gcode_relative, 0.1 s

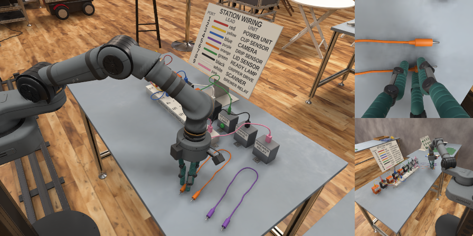R 498 -392 16, -12 -4 -99, -48 -87 9, 20. Base. Camera 180 -791 694, 45 65 -62, 82 -57 0

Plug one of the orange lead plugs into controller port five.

G91 G1 X0.0 Y0.0 Z0.0 A0.0 B0.0 C0.0 S0.0
